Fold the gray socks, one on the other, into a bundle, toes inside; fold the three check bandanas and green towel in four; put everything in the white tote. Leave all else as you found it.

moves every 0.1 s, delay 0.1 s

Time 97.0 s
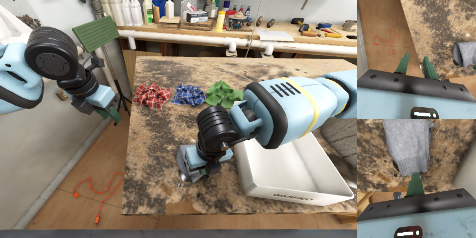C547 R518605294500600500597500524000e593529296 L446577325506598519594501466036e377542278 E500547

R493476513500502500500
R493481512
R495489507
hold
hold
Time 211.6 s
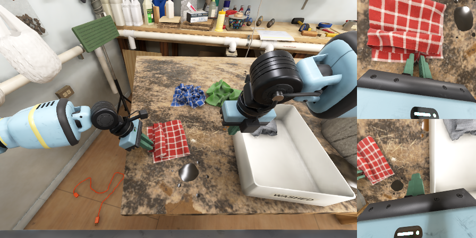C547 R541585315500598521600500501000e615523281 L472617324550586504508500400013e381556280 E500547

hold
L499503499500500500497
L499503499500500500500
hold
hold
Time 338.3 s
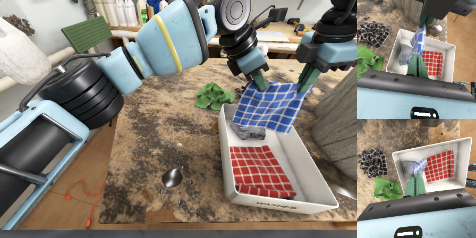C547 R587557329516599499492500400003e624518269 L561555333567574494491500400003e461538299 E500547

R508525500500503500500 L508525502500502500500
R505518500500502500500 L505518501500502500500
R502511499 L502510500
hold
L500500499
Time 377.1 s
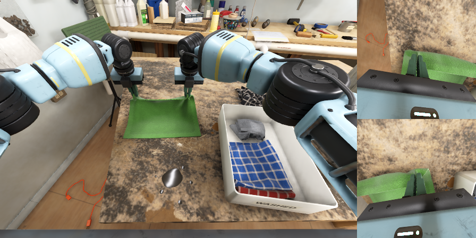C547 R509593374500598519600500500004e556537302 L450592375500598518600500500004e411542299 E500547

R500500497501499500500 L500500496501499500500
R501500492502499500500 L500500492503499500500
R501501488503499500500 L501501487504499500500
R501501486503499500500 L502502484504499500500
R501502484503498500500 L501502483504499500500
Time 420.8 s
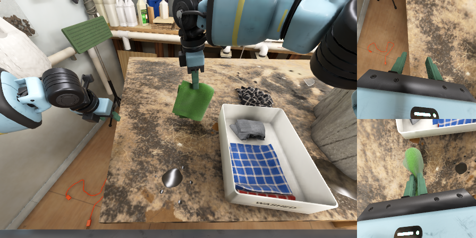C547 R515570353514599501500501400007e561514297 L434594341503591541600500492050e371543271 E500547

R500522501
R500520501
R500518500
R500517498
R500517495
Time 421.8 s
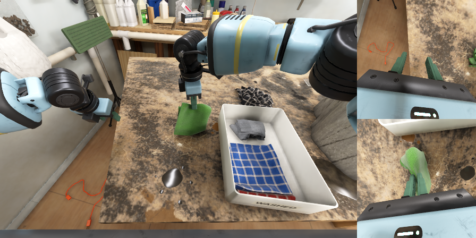C547 R515589346514599501500501400007e568519299 L434594341503591541600500492050e371544271 E500547

R500505480
R500503480
R500504479
R500505480
R500507481
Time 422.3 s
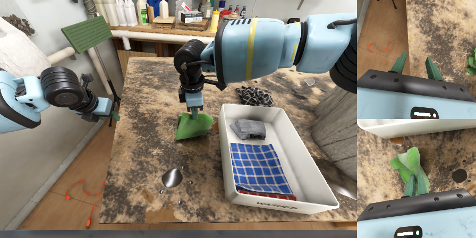C547 R515591334514599501500501400007e573516297 L434594341503591541600500492050e371543271 E500547

R500509482501499500500
R500511483503499500500
R500512484
R500513485502500500500
R500515485503500500500
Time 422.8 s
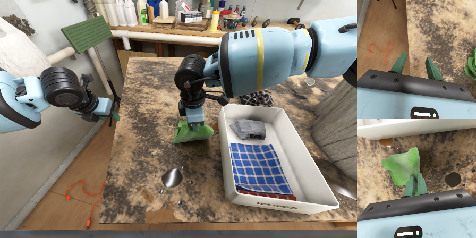C547 R515596326514599504501503400007e575515297 L434594341503591541600500492050e371543271 E500547

R500515486503499500500e499499500
R501515487503499500500e499499500
R500516489503499500500e498502501
R500518490503499500500e497505502
R500518491504500500500e495504502
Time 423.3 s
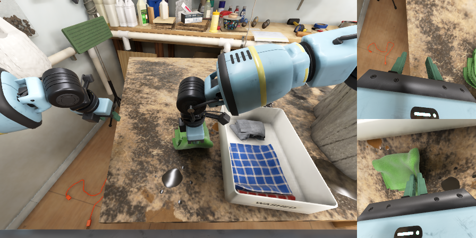C547 R515605318514599509502509400007e575517297 L434594341503591541600500492050e371543271 E500547

R499516492504500500500
R500513494
R500509497501499500500
R500504499
hold
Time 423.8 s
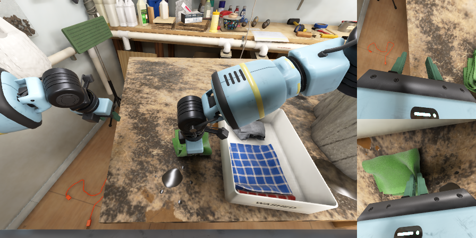C547 R515612315514598513503513401007e573519298 L434594341503591541600500492050e371543271 E500547

hold
R501500496499501500517
R501501493498501500500
R500501491498501500500
R500500491497500500500
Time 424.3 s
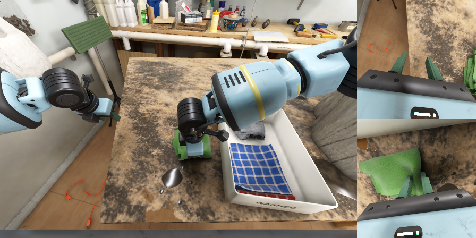C547 R515613313514598511502511401024e573519298 L434594341503591541600500492050e371543271 E500547

R501500491497500500500
R501501492497501500500
R500501495
hold
hold
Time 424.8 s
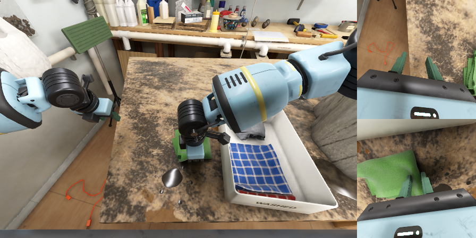C547 R515613310514599507501507400024e574519298 L434594341503591541600500492050e371543271 E500547

R500490498500499500532
R500481497499497501500
R500476498498496501500
R500478499498494500500
R500482503499490500500
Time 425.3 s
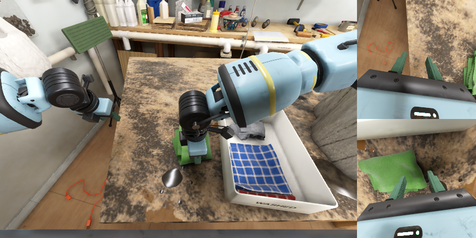C547 R515604309513599506507505400056e577515296 L434594341503591541600500492050e371543271 E500547

R499486506499487501500e504492496
R500489510498485501500e505495497
R500490514498485500500e505500499
R500491517499486501500
R500492518499486501500
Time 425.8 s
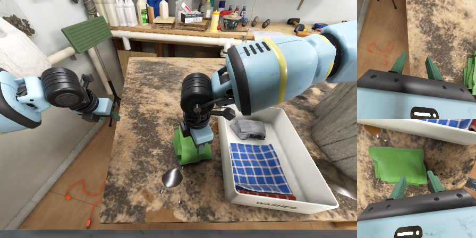C547 R515597314510599506533503406056e580513295 L434594341503591541600500492050e371543271 E500547

R500492520498485501500
R500494522498485501500
R500495522499485501500
R500496522499485500500
R500497521499485500500
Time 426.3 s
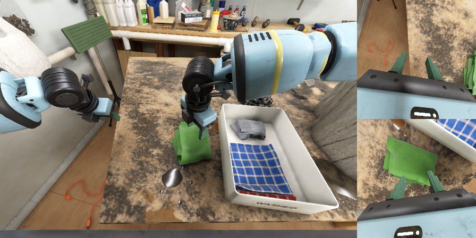C547 R515594326507600506557501418056e581517296 L434594341503591541600500492050e371543271 E500547

R500498519499485501500
R500499517499486501500
R500499515499486501500
R500500514499485501500
R500500514499485500500e496503502
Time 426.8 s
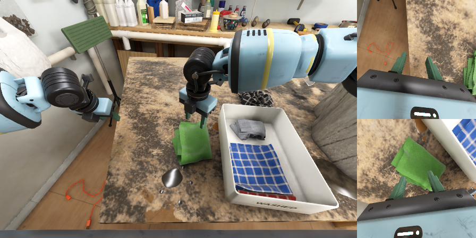C547 R515593335503600504578500437056e580521297 L434594341503591541600500492050e371543271 E500547

R500500513499485500500
R499501513499485501500
R499502513499485501500
R500501513499485500500
R500501512499486500500
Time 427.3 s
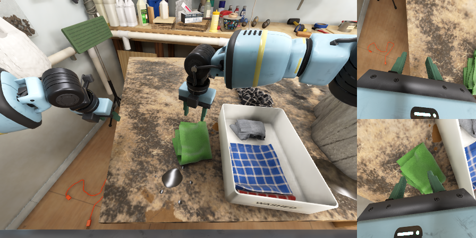C547 R515594342502600503592500461056e578524299 L434594341503591541600500492050e371543271 E500547

R500501512499486500500
R500502512499485501500
R500503512499485501500
R500504511499485500500
R500503510500486500500
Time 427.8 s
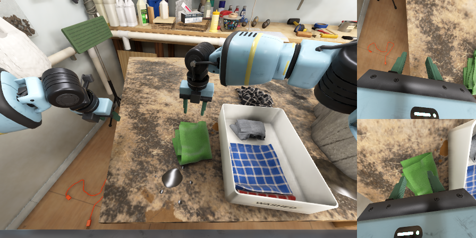C547 R515595348500600501599500488056e574528300 L434594341503591541600500492050e371543271 E500547

R500503508500489500500
R500502506499492500500
R500501503500495500500
R500501501
R500500500500500500500
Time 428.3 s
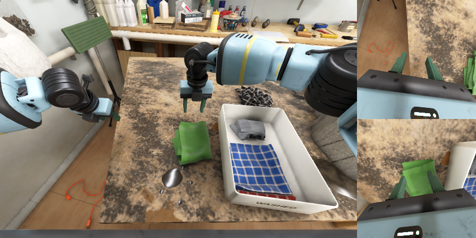C547 R515596351500600500600500501056e573530301 L434594341503591541600500492050e371543271 E500547

R500500500
hold
R500501500
R501505499503500500500
R501510498507501500500
R502514497510501500500
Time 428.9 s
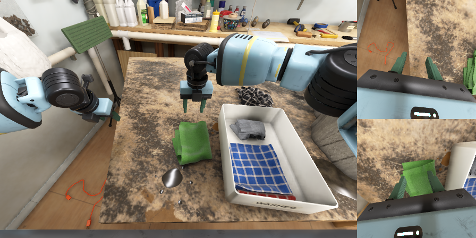C547 R515598351500600503600500501056e575530300 L434594341503591541600500492050e371543271 E500547

R502516497512500500500e513495497
R502518498513500500500
R501518498513500500500
R501518500513500500500
R500518501512500501500
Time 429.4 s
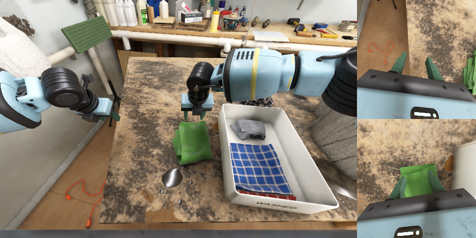C547 R516607349500597526600500500056e580529299 L434594341503591541600500492050e371543271 E500547

R500519501507500501500
R500519500
R500516500
R500511500
R500506500
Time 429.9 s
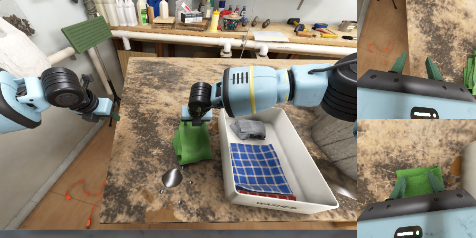C547 R516616350499594534600501500056e580533300 L434594341503591541600500492050e371543271 E500547

hold
hold
R500501500
R500503500
R500505500500500499500
R501506500
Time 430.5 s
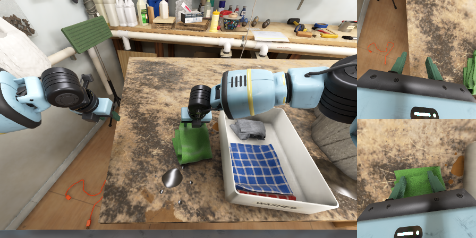C547 R516617350499594534600501500056e580534300 L434594341503591541600500492050e371543271 E500547

R500500500500500500500
hold
hold
hold
hold
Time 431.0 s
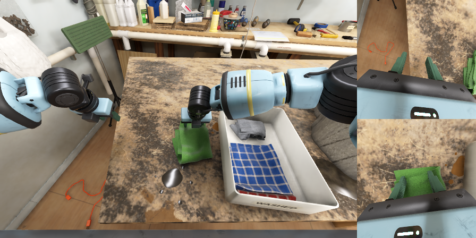C547 R516617350500594534600500500056e580534300 L434594341503591541600500492050e371543271 E500547

hold
R500501500500500500492
R500502500
R501503500500500500492
R501503500
R501503500500500499492
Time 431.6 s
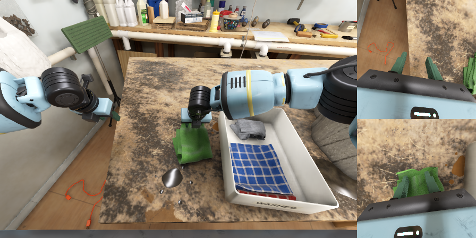C547 R516618350499594534600501501042e580534300 L434594341503591541600500492050e371543271 E500547

R501504500
R501504500500500500492
hold
R501504500500500500492
hold
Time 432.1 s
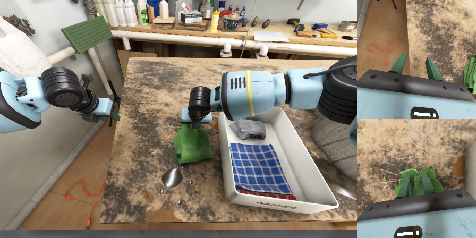C547 R516618350499594535600501501021e580534300 L434594341503591541600500492050e371543271 E500547

R501505500499500499492
hold
R500504500500500499494
R500504500500500500500
R500504500499500500495
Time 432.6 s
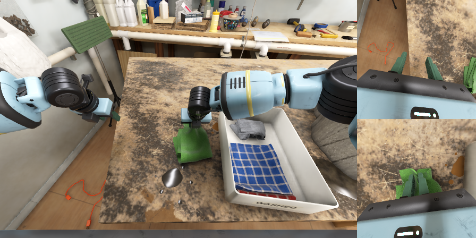C547 R516618350500594535600500501011e580534300 L434594341503591541600500492050e371543271 E500547

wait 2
R500505500500500500500
R500505500500500500497
R500504500
R500504500500500500497
R500504500500500500497
R500504500499500500497
R500504500499500500497
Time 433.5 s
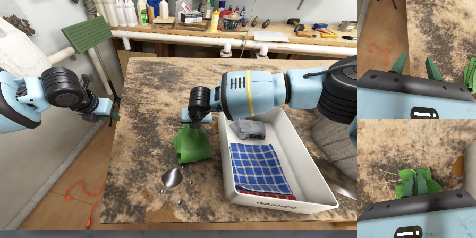C547 R516618350500594534600500500008e580534300 L434594341503591541600500492050e371543271 E500547

R500505500500500500497
R500505500500500500497
R500504500500500500497
R500504500499500500497
R500505500499500500497
R500505500500500500497
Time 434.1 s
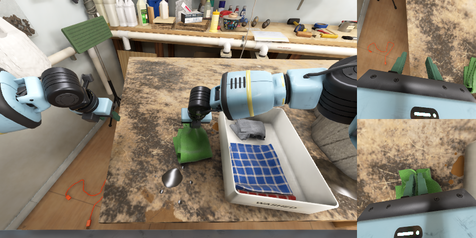C547 R516618350500594534600500500008e580534300 L434594341503591541600500492050e371543271 E500547

hold
R500498499500500500497
R500493497
R499486496501499500497
R499478494
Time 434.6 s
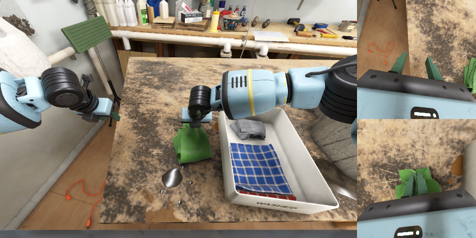C547 R516616349500594535600500500008e581532299 L434594341503591541600500492050e371543271 E500547

R500474492502500500497
R500472492502500499500
R500473492502500499500
R500474491502501500500
R500474489502501500500
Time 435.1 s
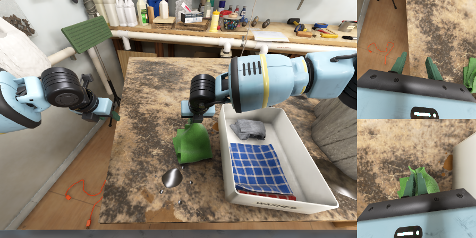C547 R516602345500592538600500501008e584524297 L434594341503591541600500492050e371543271 E500547

R500474487502501500500
R500474486502501500500e504481493
R500474486502501500500e504480492
R500474487502500500500
R500475488502500500500
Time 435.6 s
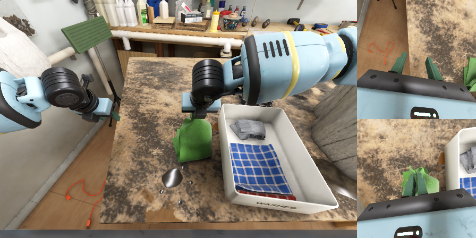C547 R516589339501591542600500499008e586516294 L434594341503591541600500492050e371543271 E500547

R500473489502501500500
R500475490502501499500
R499474493502501500500
R500474496502501500500
R500473498
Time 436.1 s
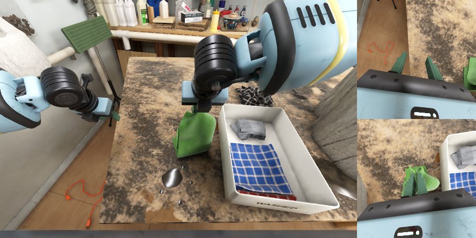C547 R516573333501589546600500498008e589506289 L434594341503591541600500492050e371543271 E500547

R501473499501501500500e500485492
R501473500
R501473500
R501473500500501499500
R501472500501502500500
